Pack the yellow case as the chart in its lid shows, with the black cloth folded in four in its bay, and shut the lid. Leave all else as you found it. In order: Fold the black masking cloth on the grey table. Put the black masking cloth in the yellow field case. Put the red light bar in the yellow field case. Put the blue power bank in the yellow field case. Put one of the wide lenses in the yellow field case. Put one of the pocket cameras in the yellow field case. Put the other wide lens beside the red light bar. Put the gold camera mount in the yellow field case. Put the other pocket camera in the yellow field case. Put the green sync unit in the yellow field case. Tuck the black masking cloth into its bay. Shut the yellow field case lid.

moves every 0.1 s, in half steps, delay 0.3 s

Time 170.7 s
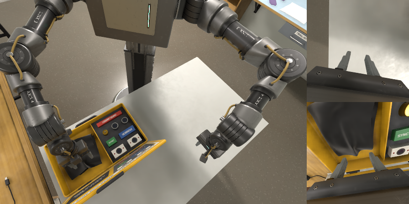C561 R435696273514597481581500559066e399602336 L573684287500600500441499581043e606585329

R497512499
R497532497
R494552496
R494566496
R495566498
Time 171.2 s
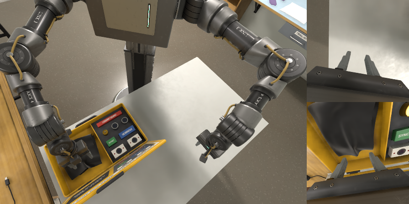C561 R435696273514597481581500559066e399603336 L572684287500600500441500581043e605585329

R499554498
R500534500
R500514500
hold
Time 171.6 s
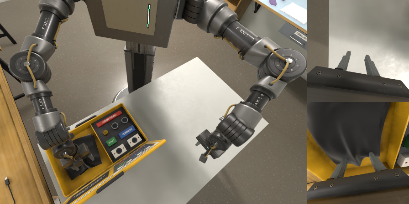C561 R433710272514597481581500559066e406612337 L572684287500600500441500581043e605585329

hold
hold
hold
hold
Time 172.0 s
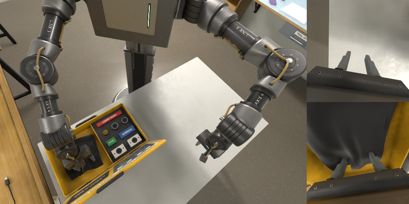C561 R433714272514597481581500559066e409616338 L572684287500600500441500581043e605585329

hold
R500504500
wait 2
L499500498
hold
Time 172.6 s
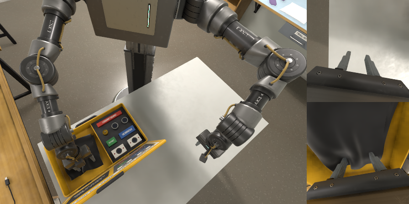C561 R433714272514597481581500559066e409616338 L572684287500600500441500581043e605585329

hold
hold
R500500500
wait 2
R500502500
R500500500
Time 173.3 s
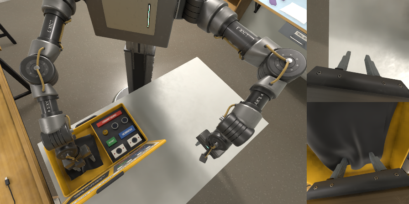C561 R433714272514597481581500559066e409616338 L572684287500600500441500581043e605585329

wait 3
R500500500500500500540
R500500500500500500540
R500502500500500500540
R500502500500500500536
